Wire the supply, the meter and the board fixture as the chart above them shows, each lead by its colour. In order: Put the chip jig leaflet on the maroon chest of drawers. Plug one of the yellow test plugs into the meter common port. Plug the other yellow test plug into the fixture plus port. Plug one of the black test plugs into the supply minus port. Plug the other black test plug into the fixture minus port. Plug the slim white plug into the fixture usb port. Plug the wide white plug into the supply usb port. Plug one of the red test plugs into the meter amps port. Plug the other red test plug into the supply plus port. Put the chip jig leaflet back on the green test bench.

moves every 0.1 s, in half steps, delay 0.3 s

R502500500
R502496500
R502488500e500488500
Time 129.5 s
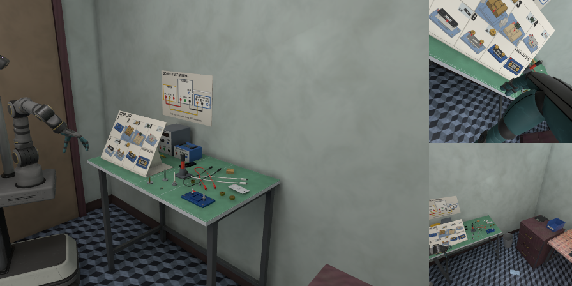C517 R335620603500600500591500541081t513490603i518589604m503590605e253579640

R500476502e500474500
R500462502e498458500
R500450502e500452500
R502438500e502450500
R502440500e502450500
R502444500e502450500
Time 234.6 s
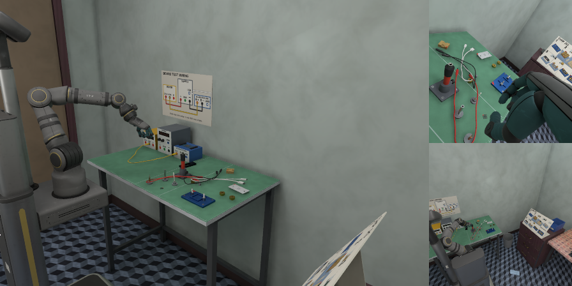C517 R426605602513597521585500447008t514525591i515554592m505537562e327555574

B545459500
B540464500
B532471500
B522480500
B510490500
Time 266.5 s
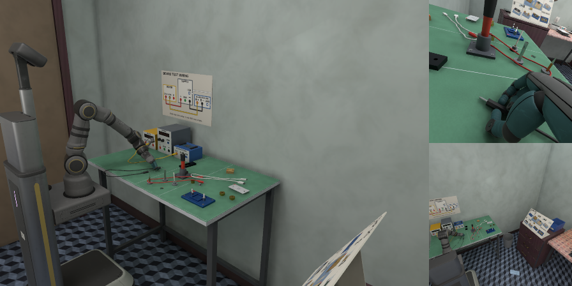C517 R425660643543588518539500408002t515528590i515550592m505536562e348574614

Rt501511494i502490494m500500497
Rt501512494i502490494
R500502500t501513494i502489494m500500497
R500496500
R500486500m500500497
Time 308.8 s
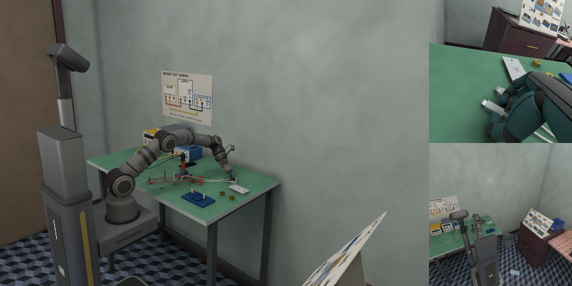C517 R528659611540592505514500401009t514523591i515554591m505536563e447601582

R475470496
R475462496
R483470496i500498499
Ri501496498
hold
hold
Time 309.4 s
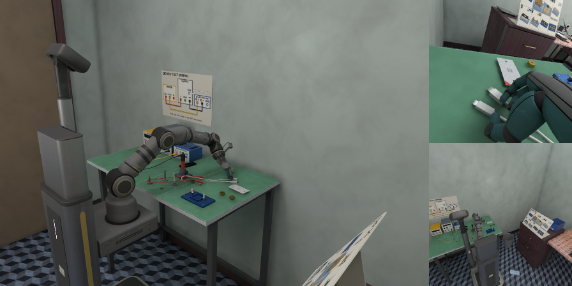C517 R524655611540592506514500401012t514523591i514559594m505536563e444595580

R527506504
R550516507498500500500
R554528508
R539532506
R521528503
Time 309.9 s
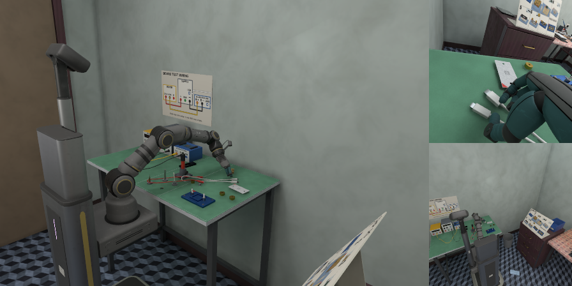C517 R527654611539592506513500401010t514523591i515556592m505536563e446599582

R508522501
hold
hold
R497508505500498500500
R493506509500494500500
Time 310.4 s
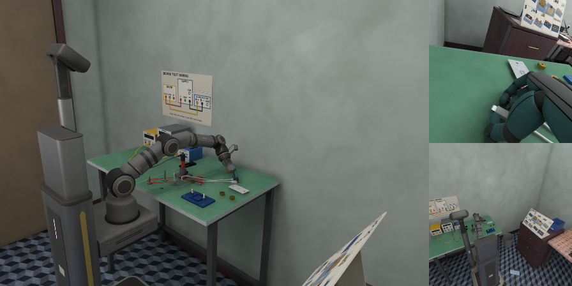C517 R532659612539592505513499401010t514523591i515555591m505536563e449605584

R488506514502488500500
R486506514502486502500i499499500
R482506513502484502500
R483506509500482502500e489472483
R487502506
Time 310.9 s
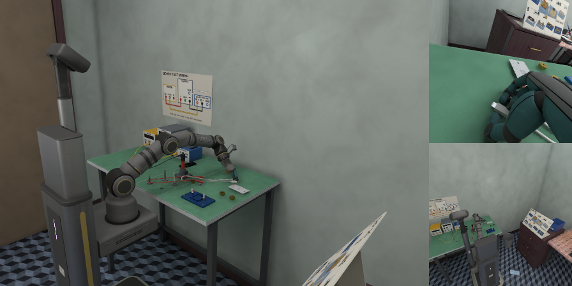C517 R530660614539592507519499402010t514523591i515555591m505536563e448603584

hold
R498500500502498500500t499500500
hold
hold
R500500500t499499500
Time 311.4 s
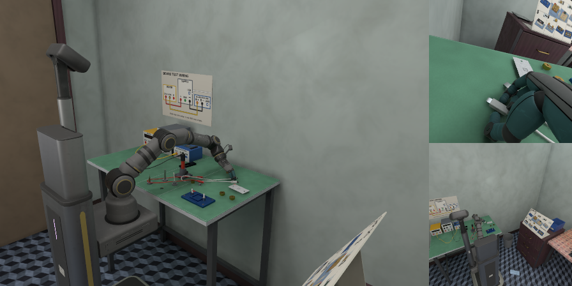C517 R528660615538592510527500404009t515524591i514555592m505536563e446599582

hold
R495502497499504496500
R493502495501506494500
R493504495
R497506496501502496500i500501500
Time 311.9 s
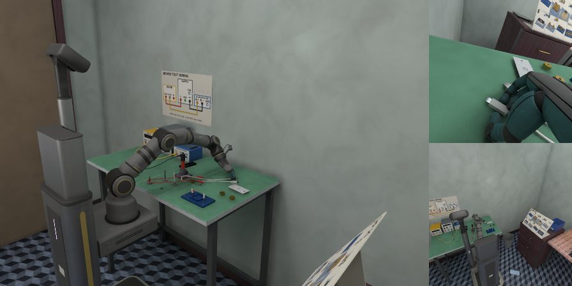C517 R528660615539592511527500404009t514524590i514555592m505536563e446599581

R500508498
hold
hold
Rt499502501i500498501
Rt499504501i500496501
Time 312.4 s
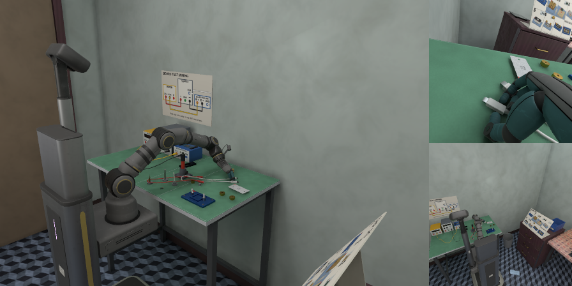C517 R527660614542590511525500403010t515523590i515555591m505536563e445597581

hold
Rt499504500i500495500
Ri500495500
Ri500495500
Rt499498500i500499500
Rt499501499i500498499m500500499
Rt500505497i501495497m500500497
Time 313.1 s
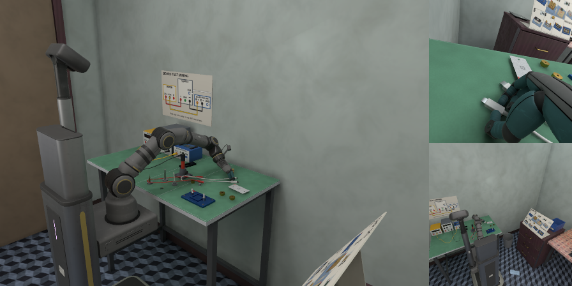C517 R527660614542590511525500403003t515527590i515549592m505536563e445597581

Rt500508497i501493496
R500504500m500500497
R500498500t500508497i501492497m500500497
R500488500
R500476500t501509497m500500497
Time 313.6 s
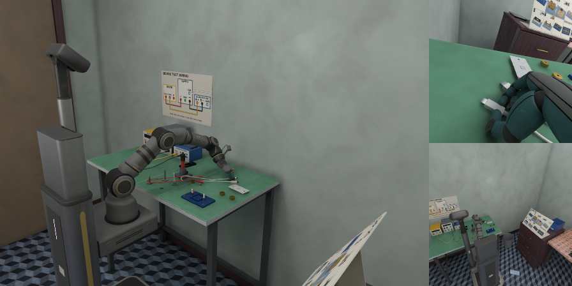C517 R527661614542590510524500403002t515527589i515548591m506536560e445597581

R500464500t501508497
R500460500t500505498i501495497m500500497
R500464500t500504499i501496498
R502476500m500500498
Rm500501499
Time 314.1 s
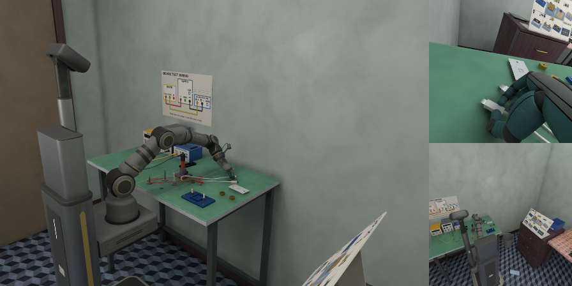C517 R527656614542590510525500403002t515527590i515548592m506537556e444596581

Rm500501499
hold
hold
R488486516
R475474538500498500500
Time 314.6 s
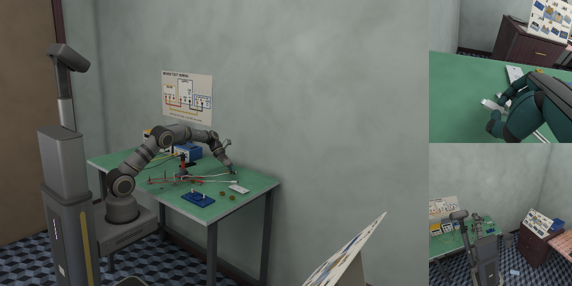C517 R527653614542590510525500403003t515527590i516548592m506537554e444595580

R456466567500494500500
R440466586500490500500
R425474596500484500500
R418480597500480500500
R411488594502476500500
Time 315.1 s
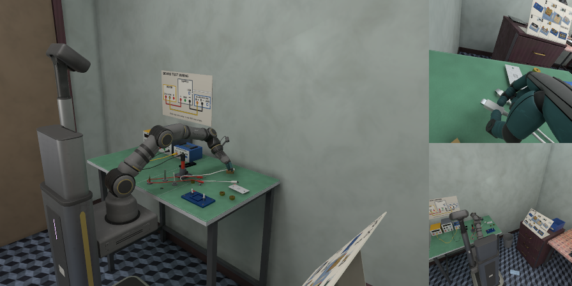C517 R522649622542590511526500404003t515527590i516548592m506538554e441596584

R404492587502472500500e465484511
R396494574502470500500
R388496561502468500500
R380498546502468500500t501505498i501495497
R376500533500468502500i501494497
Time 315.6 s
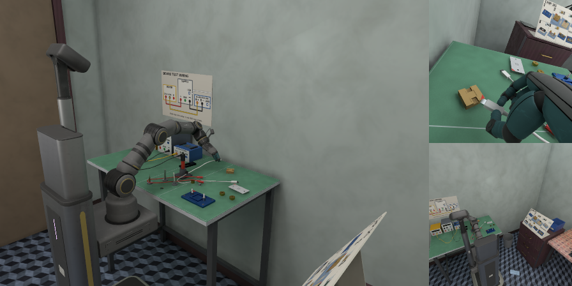C517 R503645642539590518542500409003t515527590i516548592m506538554e433593588

R372506523500470502500t501507497i501493496m500500499
R373510517500472502500i501492496
R372518511502474502500t501509496i501492495
R374524507500478502500i502491495
R379530504500482500500
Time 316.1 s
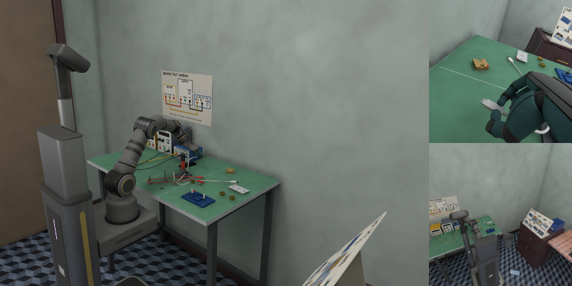C517 R476645652534590528563501422003t515527590i515548592m506538553e422584583

R392532506500488500500
R425530513
R460524518
R488516516t501506497i500494496
Rt501504499i499496498
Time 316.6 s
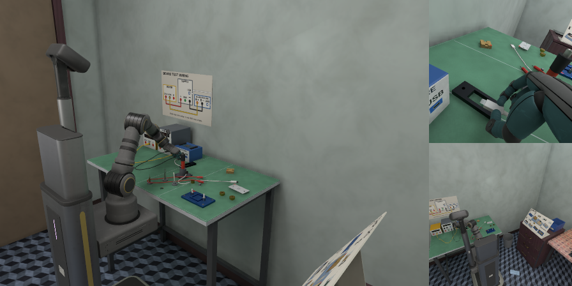C517 R450651654530589534573501432002t515527590i516548592m506538553e415581582

Ri500496498
Rt501504498
Rm500500501
hold
hold
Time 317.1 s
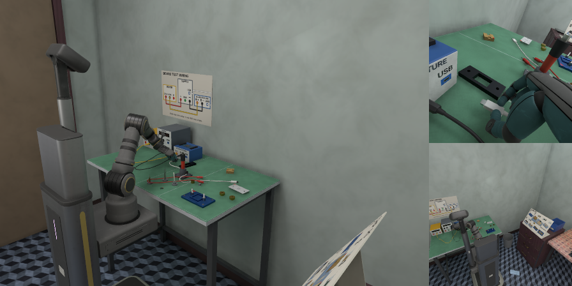C517 R447654656529589533573501432003t515527591i515548592m506538553e415583584

hold
hold
R521500517500500498500e514512514
R539500533499500496500
R551500545499500496500
R549500543499500496500
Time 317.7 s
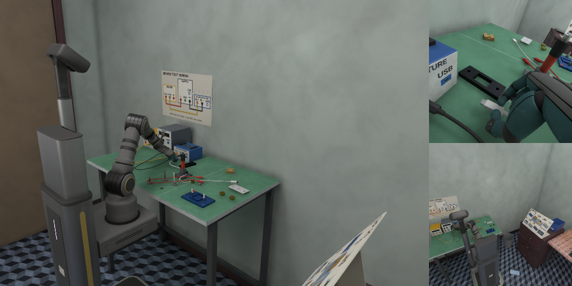C517 R447654656529589534573501432003t516527590i515548592m506538554e415583584

R540500536t501505498i501495497
R528500526t501506497i501494496m500500499
R517500516502500498500t501505498i501494497
Rt501504499i501496498
hold
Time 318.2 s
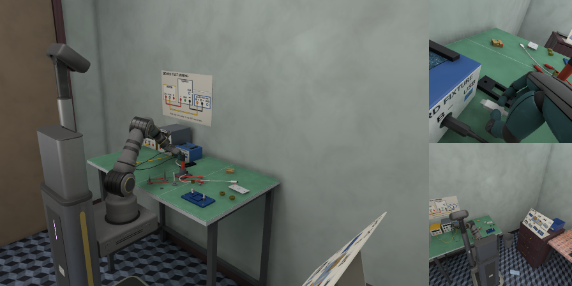C517 R456654665532589533573499432003t516527590i516548592m506538554e419589592

Rt500504499
Rm500500501
hold
R502498500496500503500
R505496503494500503500
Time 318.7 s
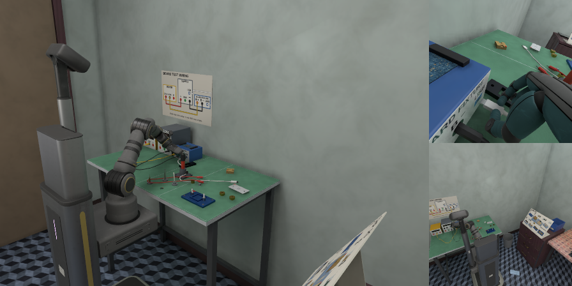C517 R457654666533589533573499432003t516527591i516548592m506538553e419590592

R505496505494500503500
R507498505
R507500505
R507500505
R507498505
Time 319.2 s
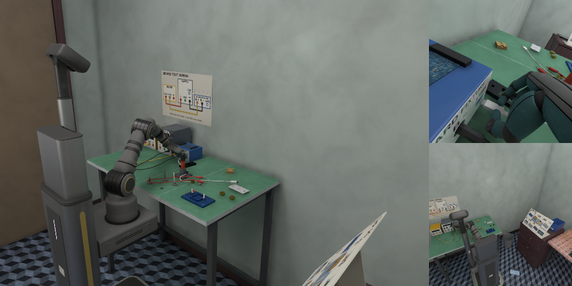C517 R458654667531590531573498432003t515527591i516548592m506538554e420591593

Rt502505498i501495497
Ri501494497m500500499
R502500502t502507497i501493496
Ri501492496
Rt502509496i501491494
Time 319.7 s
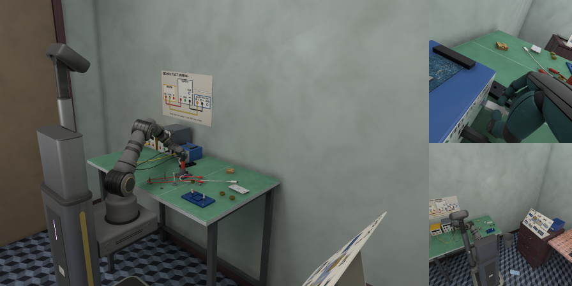C517 R459653667531590531573498432003t515528590i516548592m506538554e420592594

R503500504t503514493i502486491
R503500508t503515492i503485490
R507500509t503516492
R510500513
R514502514
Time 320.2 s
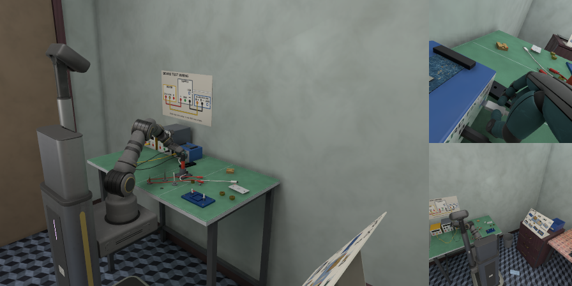C517 R458653668531590531573498432002t515528590i515548592m506538553e420592594

R514502514
hold
R509500509
hold
hold
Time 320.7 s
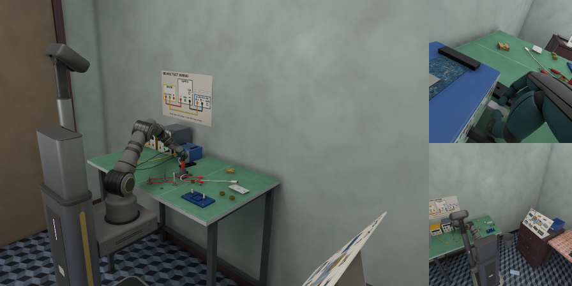C517 R460654669531590530573498432002t514528590i515548592m506538553e420594596

hold
R507500503
R504500499
R502500498
R501500496
hold
R502498498
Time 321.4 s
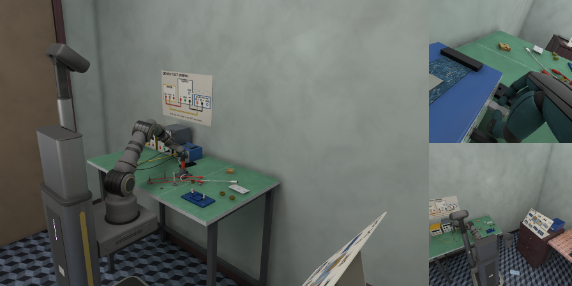C517 R460654669531590531573498432002t514528590i515548592m506538553e420593595

hold
hold
hold
Rt502510495i502490495
Rt500502499i500498499
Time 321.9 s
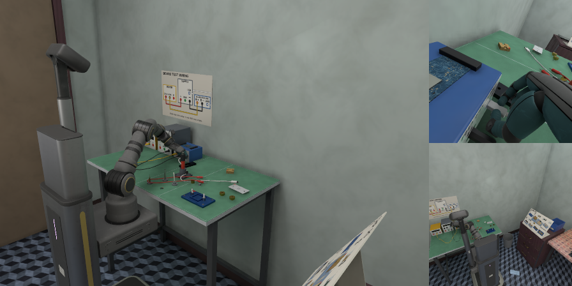C517 R460654669531590531573498432002t515528591i515548592m506538553e420593595

Rt500499500i500501500
Rt500498500i500502500
Rt501498500i500502500
Rt500497500i499502499
Rt500497500i500503500
Rt500499500i500502500
